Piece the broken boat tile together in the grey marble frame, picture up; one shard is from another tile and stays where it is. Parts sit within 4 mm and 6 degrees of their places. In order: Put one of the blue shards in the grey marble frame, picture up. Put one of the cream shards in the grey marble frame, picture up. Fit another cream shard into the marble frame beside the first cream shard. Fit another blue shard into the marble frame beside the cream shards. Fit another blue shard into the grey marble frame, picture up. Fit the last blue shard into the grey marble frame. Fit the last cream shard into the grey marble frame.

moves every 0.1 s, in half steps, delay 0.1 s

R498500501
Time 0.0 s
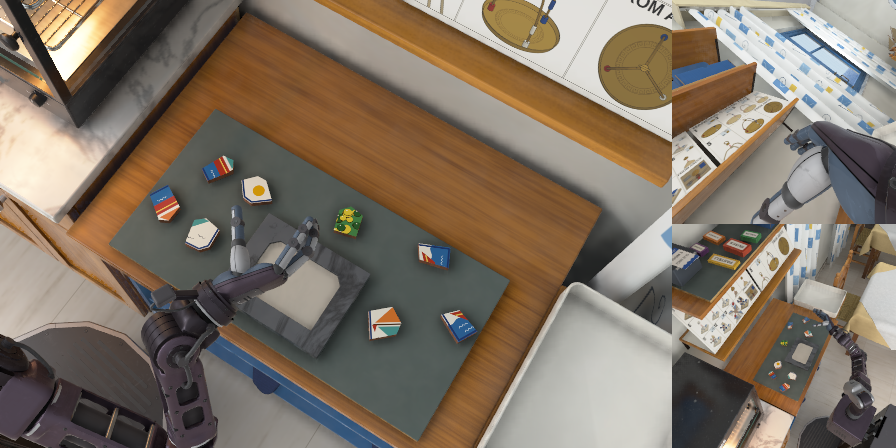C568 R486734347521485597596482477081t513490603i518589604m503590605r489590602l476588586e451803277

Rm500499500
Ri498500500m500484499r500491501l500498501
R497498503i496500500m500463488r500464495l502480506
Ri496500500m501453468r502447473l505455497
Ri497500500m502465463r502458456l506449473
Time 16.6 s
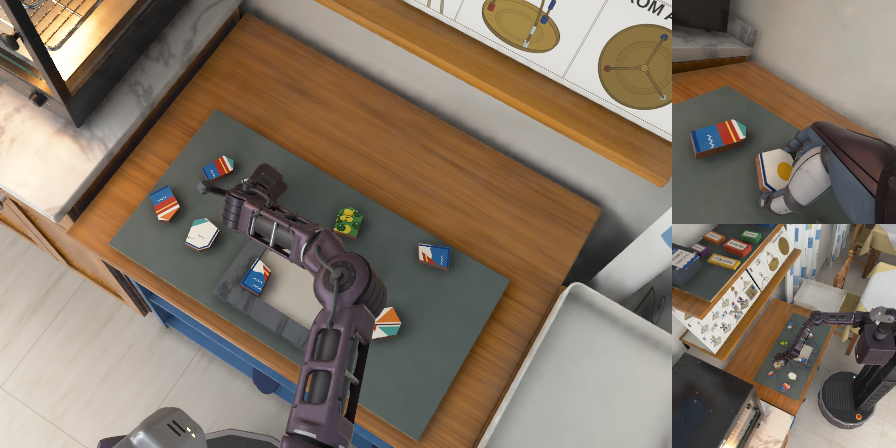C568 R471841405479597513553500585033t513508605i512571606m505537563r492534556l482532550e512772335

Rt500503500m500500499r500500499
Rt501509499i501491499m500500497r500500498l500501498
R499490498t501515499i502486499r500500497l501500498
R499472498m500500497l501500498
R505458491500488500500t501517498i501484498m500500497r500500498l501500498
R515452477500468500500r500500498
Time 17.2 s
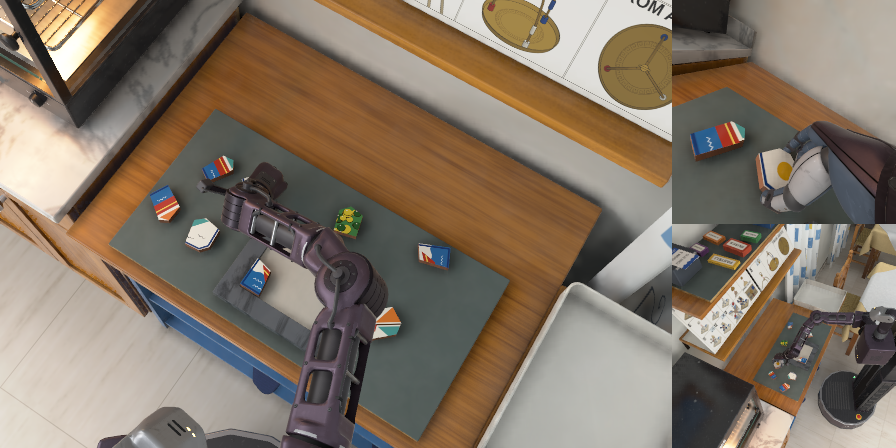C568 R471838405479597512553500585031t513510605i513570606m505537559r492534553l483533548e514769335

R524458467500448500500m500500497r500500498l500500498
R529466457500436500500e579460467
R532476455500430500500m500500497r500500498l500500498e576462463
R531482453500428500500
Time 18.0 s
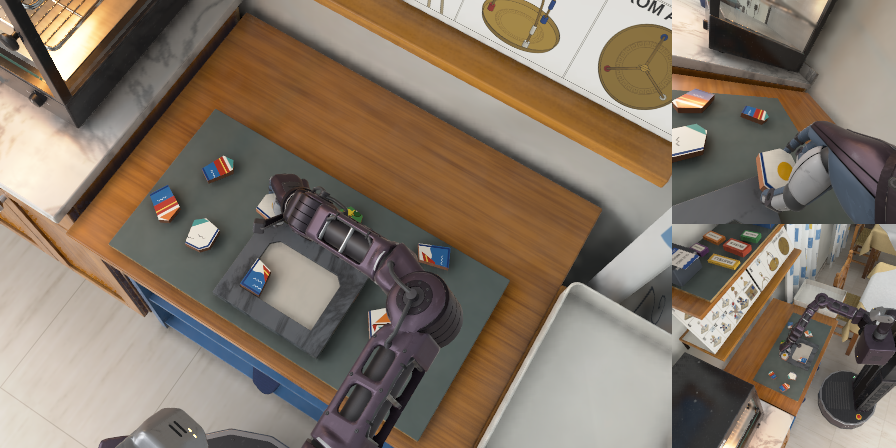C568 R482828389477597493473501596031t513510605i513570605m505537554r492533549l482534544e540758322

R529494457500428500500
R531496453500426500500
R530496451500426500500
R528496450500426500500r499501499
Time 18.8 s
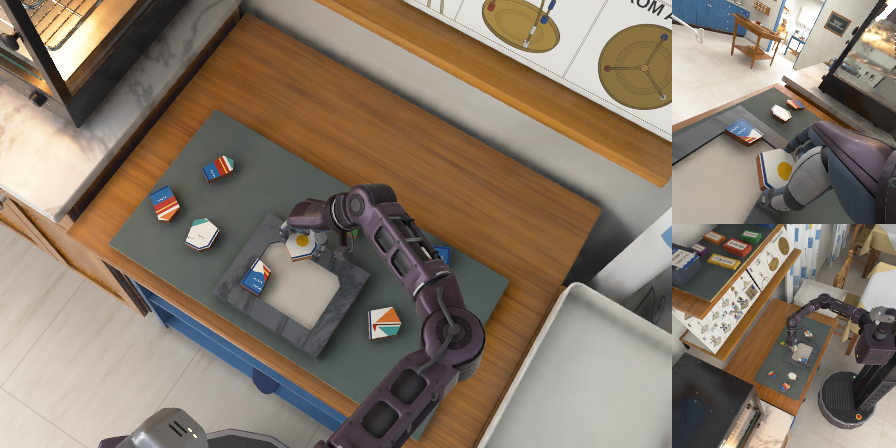C568 R495827371492597477405500531031t513510605i513570605m505538553r491535547l482535543e546773316

R527508451500428497500e486488514
R524510454500432497500e484478516
R522514461499442498500e485476513
R518516472499458498500e486480512
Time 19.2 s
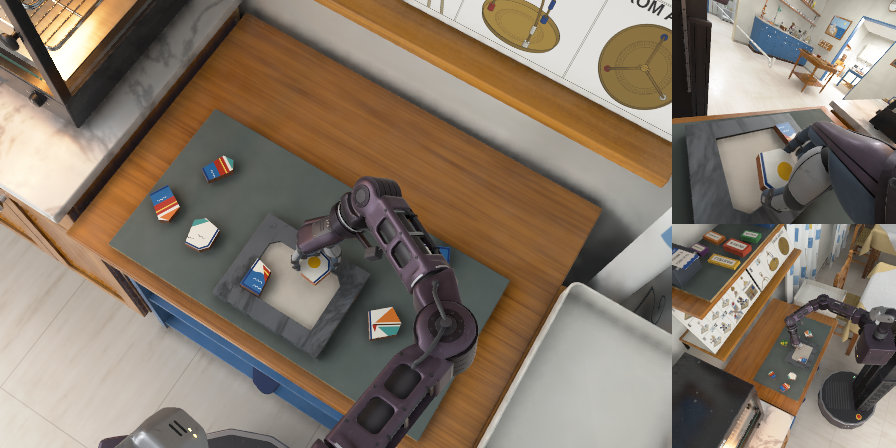C568 R501829362503597477401500485031t513510605i513570605m505538553r491535547l482535543e544770319

R510516481499474498500e489486509
hold
R500500497502496499500
hold
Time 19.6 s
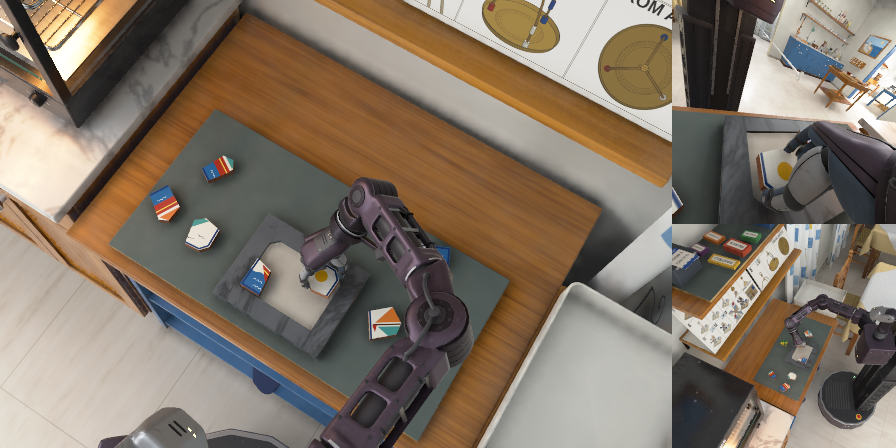C568 R503831359507597477405500469031t513510605i513570605m505538553r491535547l482535543e542768320

hold
R499508498
R499518498503498500500
R497520497
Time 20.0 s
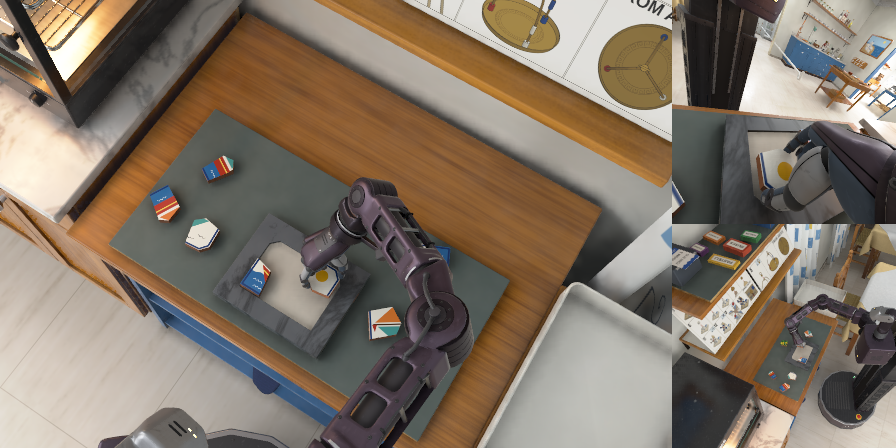C568 R503833359508597478405500469031t513510605i513570605m505538553r491535547l482535543e542769320

R499514498
R499510498
R497508500t500512499i501488499r500501500
R496506498t500504500i500496500
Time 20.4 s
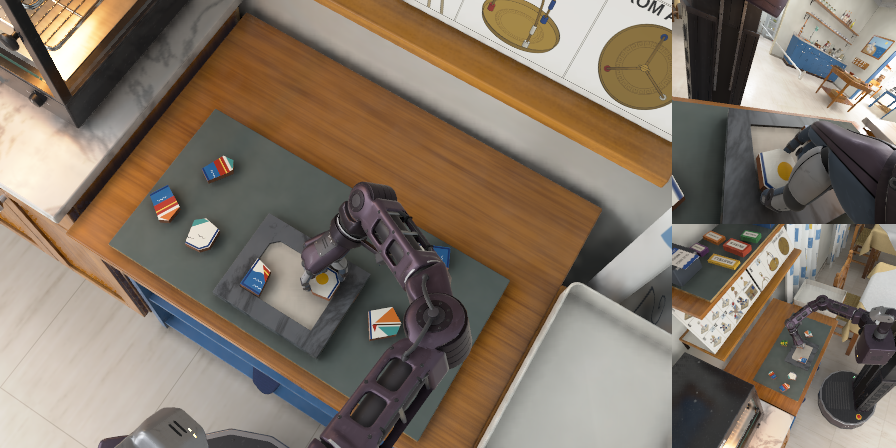C568 R504836359508597479405500468031t513510605i513570605m505538553r491535547l482535543e542771320

Rt500499500i500501500r500499500
Rt500497500i500503500r500499500
Rt500495500i500504500
hold
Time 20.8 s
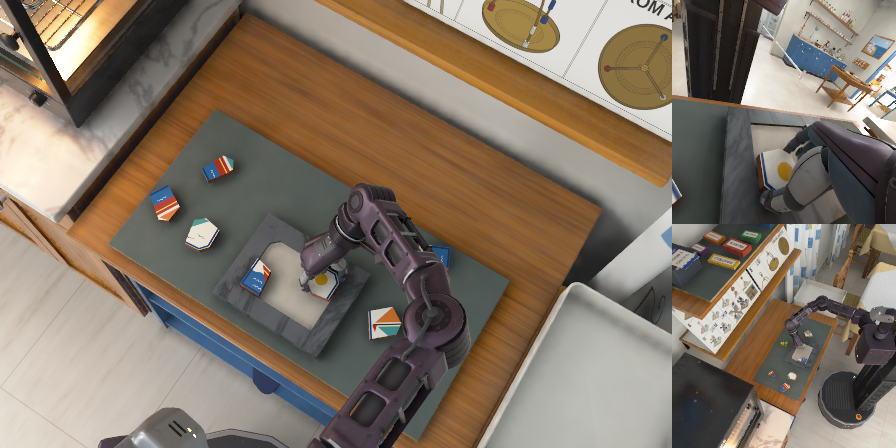C568 R503836359508597479405501468035t513508605i512572605m505538553r491535547l482535543e542771320

Rt500497500
Rm500499504r500500502l501498502
R499490498m500498506r500499505l500499505
R500474497500502500500m500499506l500499503e504478499
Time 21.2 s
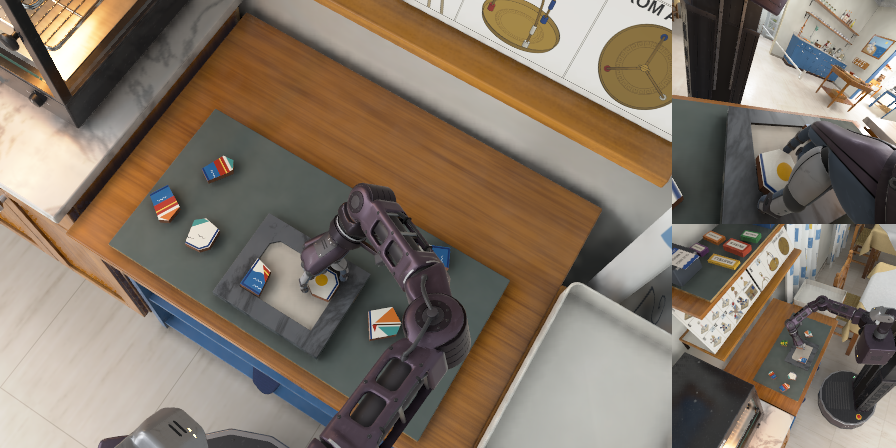C568 R503836359508597479405501468039t513504605i512575605m505536556r492534550l482533545e542771320

R518458493497510500500m500500505l500500502e517462489
R545450483490526498500m500501504r500500502l500500501
R572458474485540497500t500495500i500506500e549474453
R586474469480548498500m500500501r500500502l500500501e553486445
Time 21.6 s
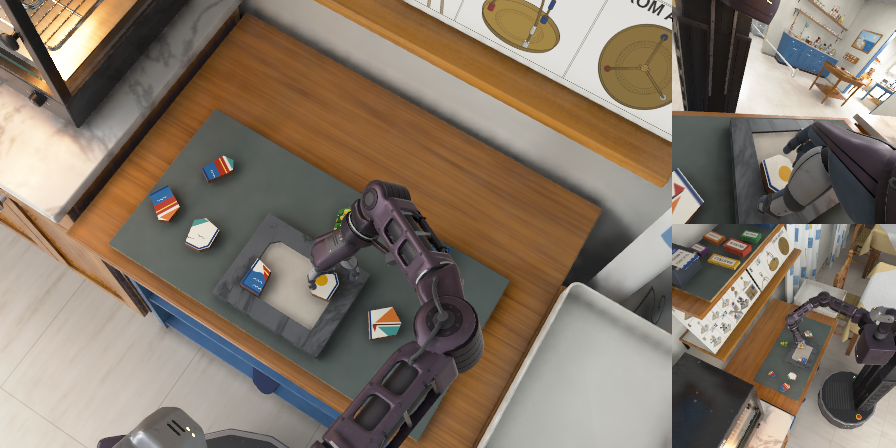C568 R511828356505596473401500483041t513503605i512576606m505537562r492534553l482533547e548764315

R589496469480548498500i500504500r500500502l500500501e547502447
R589512469480548501500l501500501e540508448
R575524474483540501500l501500501
R550528482490528501500l500500501
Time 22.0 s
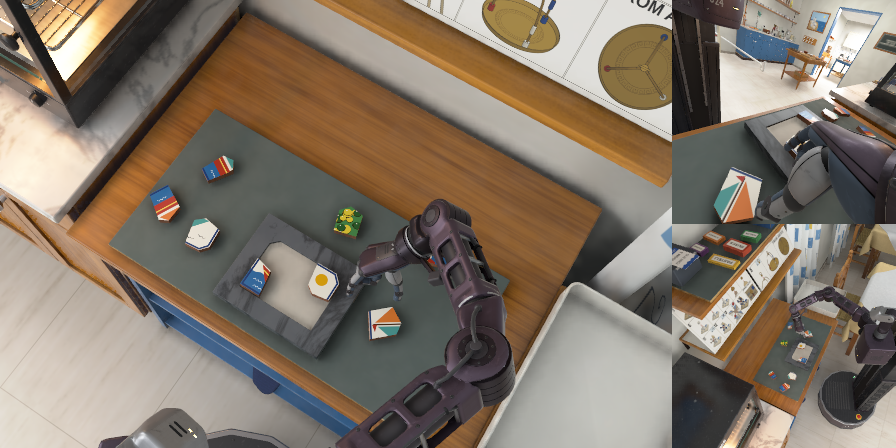C568 R528829350493592461401499515047t513499605i512580606m505537562r492534555l482533549e556765305

R525524489494514500500l500500501
Rl500500501
R499502498
hold
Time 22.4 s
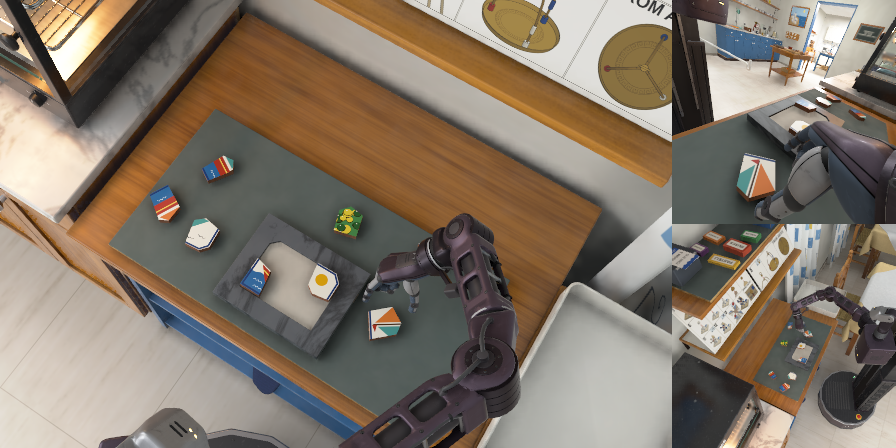C568 R532832348491591459402500521047t513499605i512580606m505537562r492534555l482533550e557767304

hold
R494506487
R492514475
R491524468
R493532467t500503500i501497500
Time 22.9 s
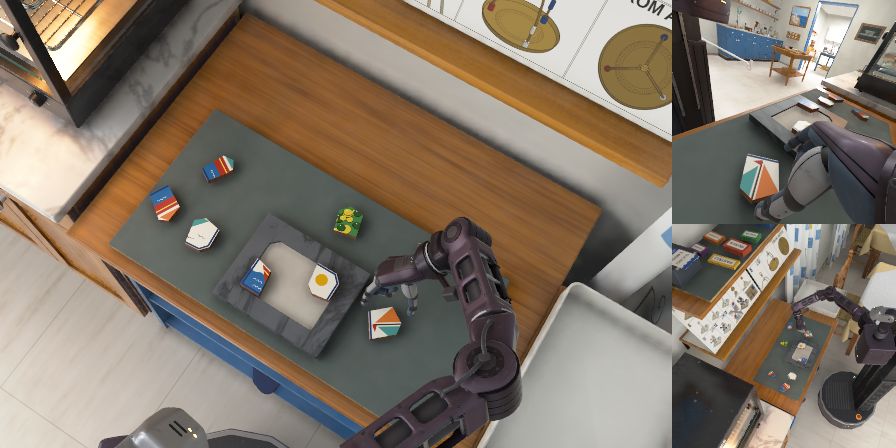C568 R531834346491591459402500521047t513499605i512580606m505537562r492534555l482533550e559768301

R492532475t500504501i501496501
R496526485t500503500i500497500
R496518495t500504500i500497500
R499510498i500497500
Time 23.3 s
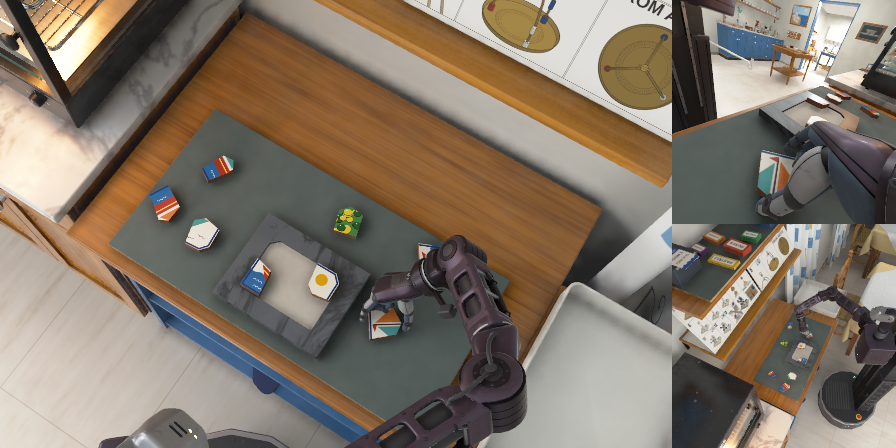C568 R530840341491591459402500521042t513502605i513576606m505537562r492534555l482533550e560771299

Rt500501499i500498499
Rt500502499i500498499
Rt500503500i500497500
Rt500505500i500495500
Ri500495500
Rt500509500i500490500m500500498r500500498l501500499
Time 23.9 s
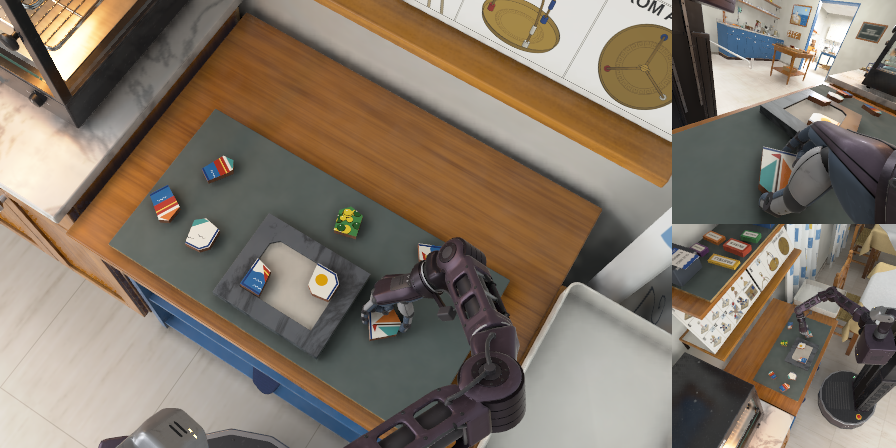C568 R530841342491591459402500521034t513507604i513571605m505537562r492534555l482533550e560771300

Rt501515499i501485499m500500497l501500498
R497490500t501515499i501485499r500500497
R497474500500502500500t501516498i501485498m500500497l500500498e503480497
R490458503500512500500t501516498i501484498r500500498l500500498
R479452510500530500500m500500497r500500498
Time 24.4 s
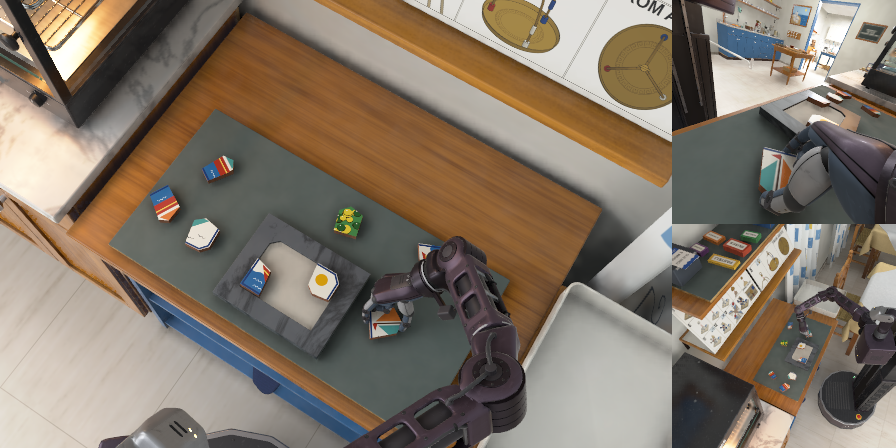C568 R530838342491591459402500522033t513508604i513570605m505537558r492534552l482533547e561768299

R469456516500550500500r500500498l500500498e525486458
R463464521500562500500e526492450
R460474523500568500500m500500498r500500498l500501498
R458480525500570500500
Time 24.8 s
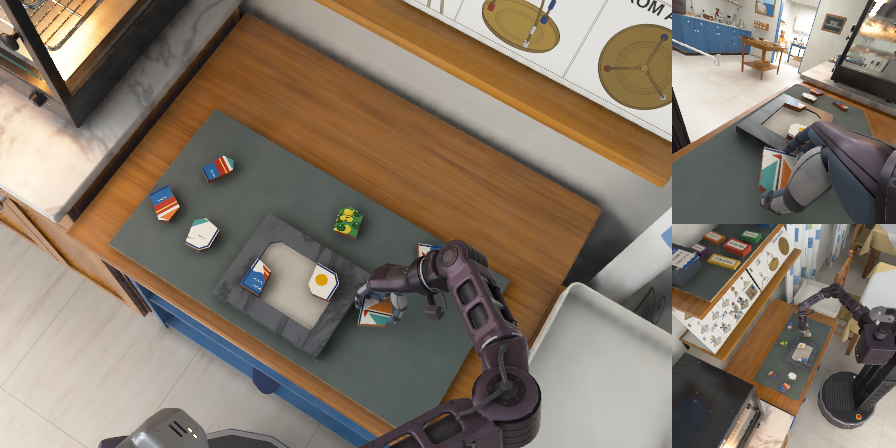C568 R523830346476591465419500558033t513508604i512570605m505537556r492533550l482533545e565765290

R458486525500570500500e516494457
R457490523500572500500m500501498r500501499l500501499
R460492521500566500500
R464492517500556500500e500476494
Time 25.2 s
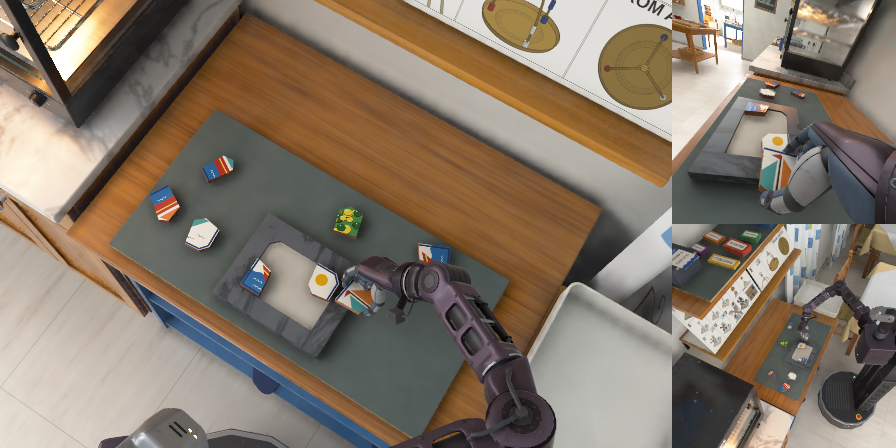C568 R516828351464591478450501586033t513508604i512570605m505537553r492534548l482535544e567763284

R469494516500548500500e498474501
R470496514500546500500t500516498r500501499e495478509
R471496512501542502500e496494508
R471498512501540502500e500518506
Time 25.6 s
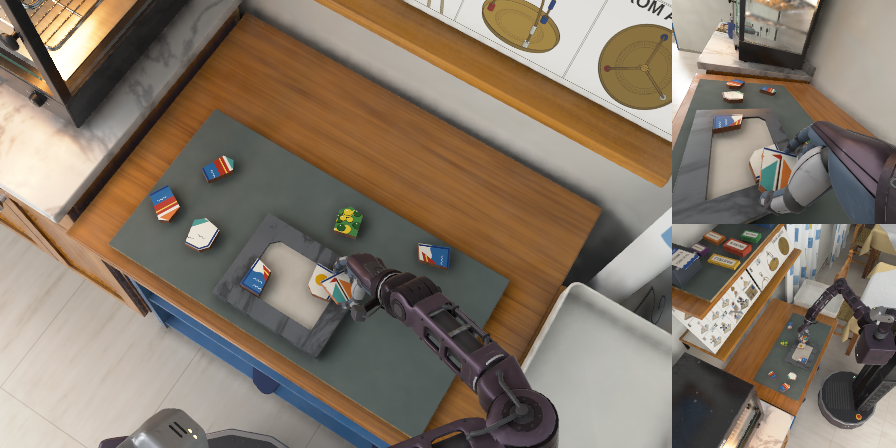C568 R510827354459591491480501598033t513508604i512570605m505538553r492535548l482535543e566759286

R472500513500542500500e503538503
R470500517499552498500e497544518
R461500522502562499500
R454500526503570500500
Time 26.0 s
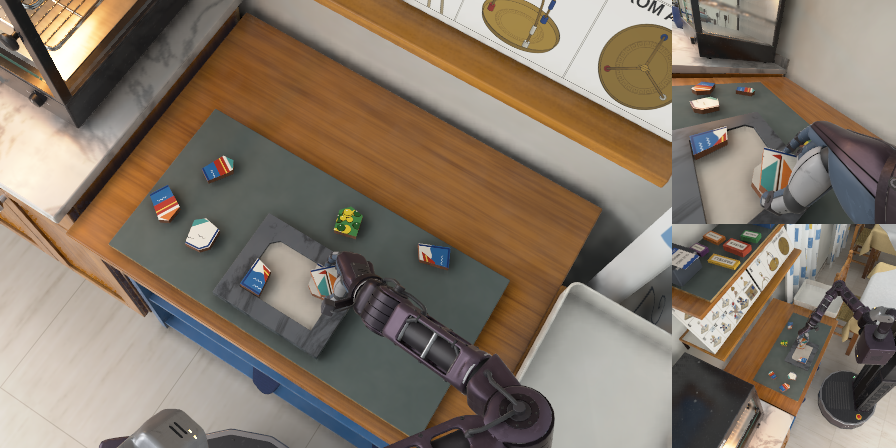C568 R504827357459591503511501599033t512508604i512570605m505538553r492535547l482535543e565766290

R451504526503572500500e459532582
R454508523501570502500e445518593
R457512520500564500500e432512596
R466516516502550499500e439510577
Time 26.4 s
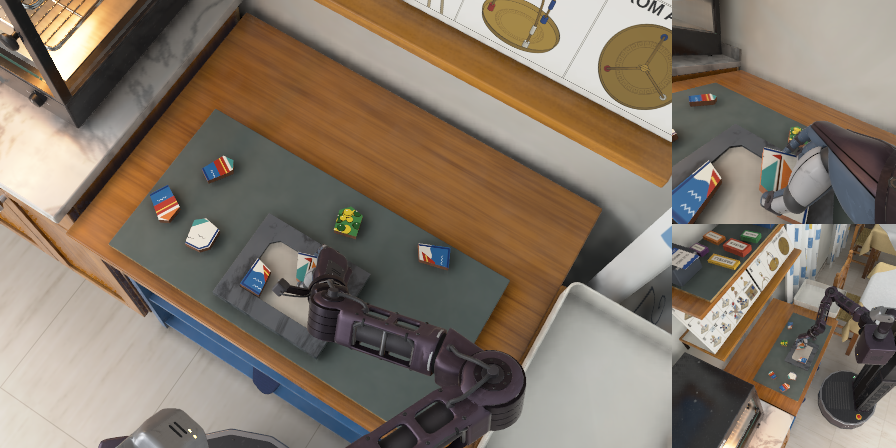C568 R495828363464591523555501583033t512508604i512570605m505538553r492535547l482535543e555771307

R476516512502534499500e451496557
R488512505500518500500e472488532
hold
hold
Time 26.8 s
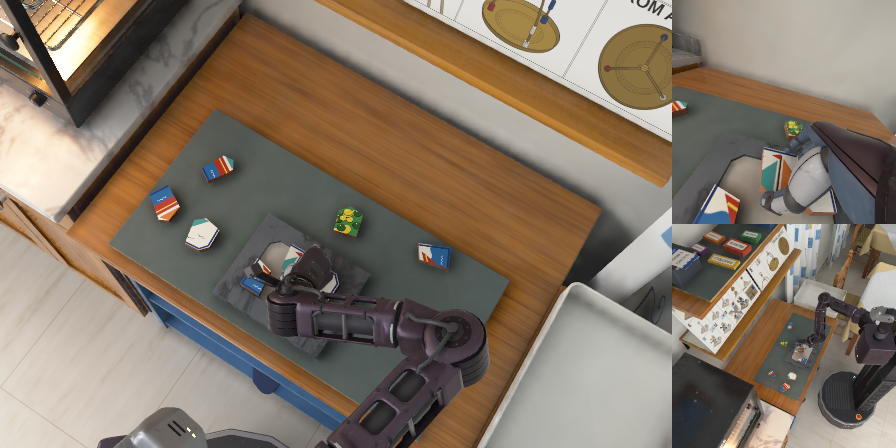C568 R491831366470591530571500570033t512508604i512570605m505538553r492535547l482535543e548771315

hold
hold
R497508500500500497500
R497518503499502496500e488506510
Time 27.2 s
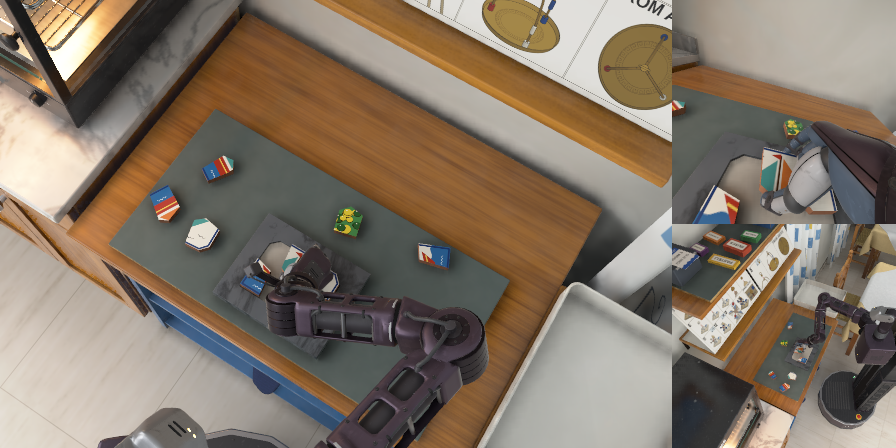C568 R491832366471591530571500570033t512508604i512570605m505538553r492535547l482535543e548771315

R498520501e489506509
R503514500e498502501
R503510497
R500508497t501512499i501488499r500501500
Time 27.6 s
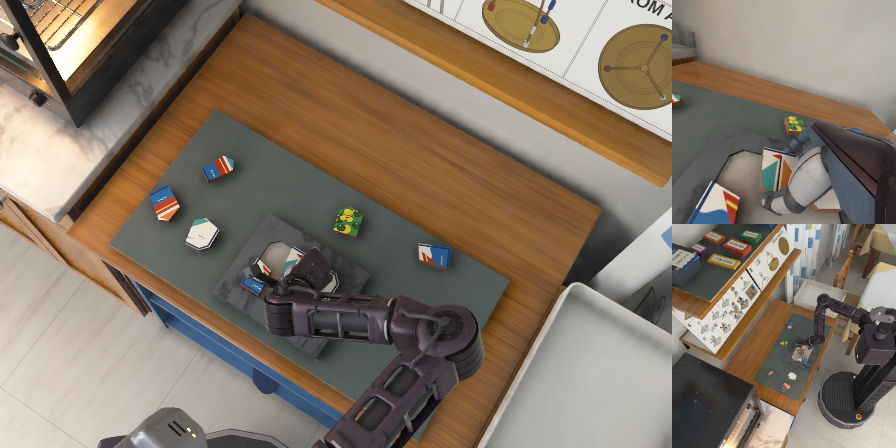C568 R492836366472591530572499569033t512508604i512570605m505538553r492535547l482535543e547772316

Rt500504500i500496500
R499504498t500499500i500501500r500499500
Rt500497500i500503500r500499500
R499500498t500495500i500505500
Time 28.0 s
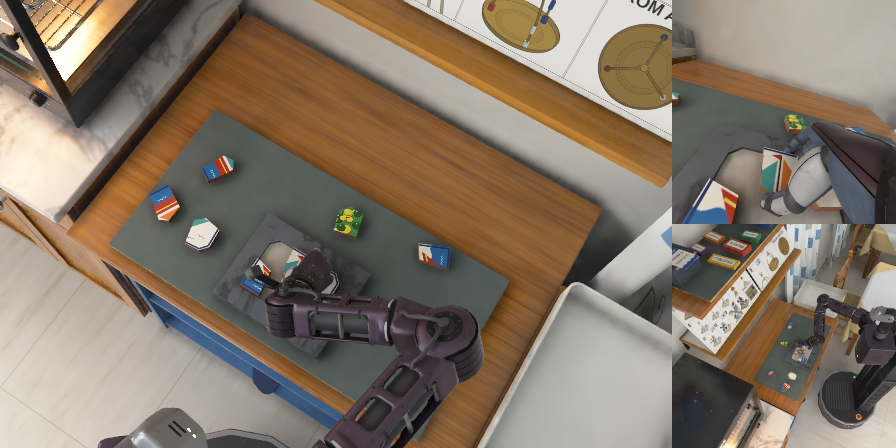C568 R492836366472591530572499569036t512506604i512572605m505538553r492535547l482535543e547772316

Rt500495500i500506500m500499504r500500503l500500501
Rt500497500i500503500m500500505r500499503l501498503
Rm500500505r500499506l500498504
R497490500m500500505l500499502
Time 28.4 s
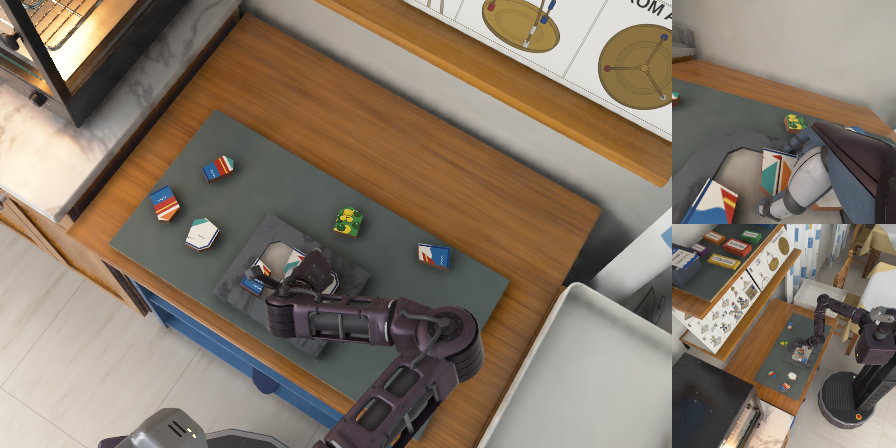C568 R492836366472591530572499569043t512502604i512577605m505537557r492534551l482533546e547772316

R494474500m500499504l500500501
R475460508501502502500m500499503r500500502l500500501e483458520
R443456522503504503500m500500502
R409462538505506503500t500503500i500498500l501500503e403436571
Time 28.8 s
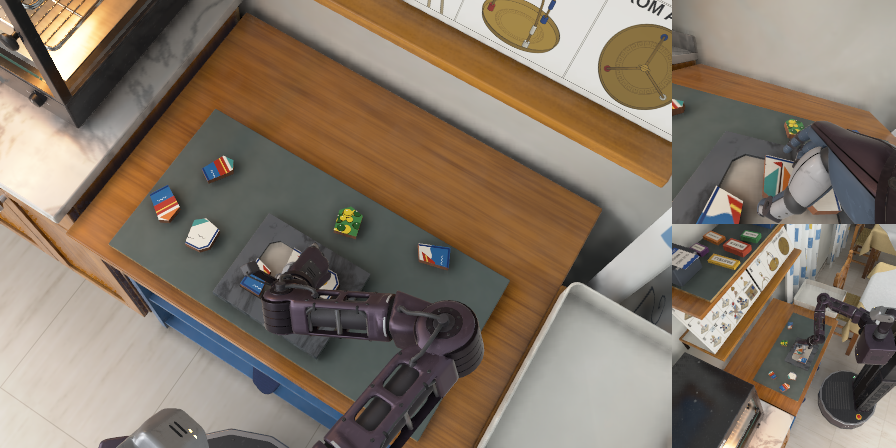C568 R488830368471591531573500569042t512502604i512576605m505536562r492534555l482533547e543767320

R388474547507508505500t501509500i501493500m500500499r500500499l501500501e380442575
R381484551507510505500t500503500i500498500m500500501r500500501l500500502e372460566
R379494549505510506500t501508500i501492500m500500499r500500499l500500499e371488551
R380500546506510508500t500498500i500502500m500500501r500500501l500500501e376504539
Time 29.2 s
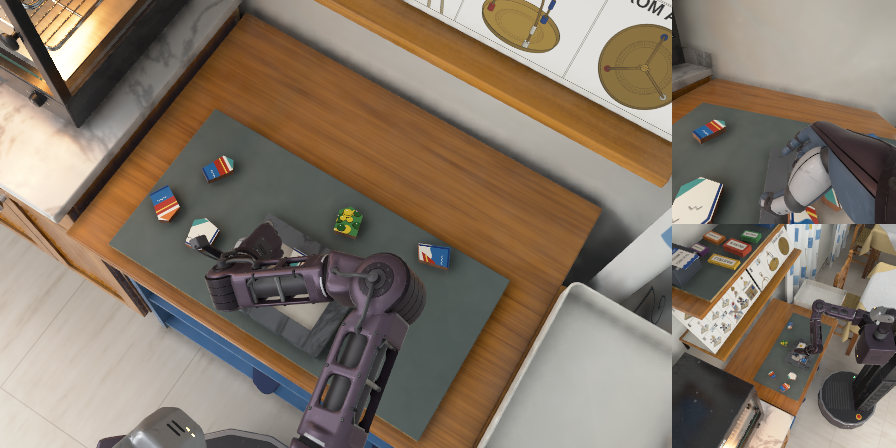C568 R465827378470588536577500564034t513508604i513571606m505536562r492534555l482533549e518759333

R378504548508510506500e375518529
R382508547508510506500e381532520
R388514544507508505500t500498500e391546511
R409520538507506505500
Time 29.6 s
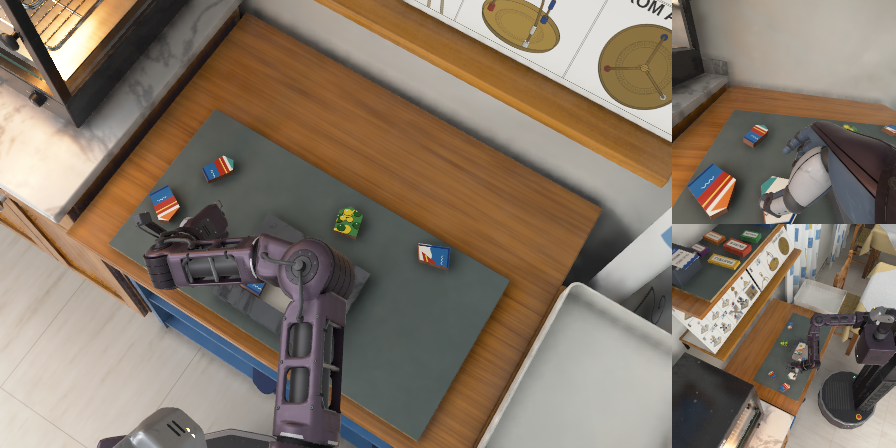C568 R442828388469585542581500558037t513505604i513574606m505536563r492534556l482533550e494764338

R440524525505504503500
R468520511e466538497
hold
R497502500
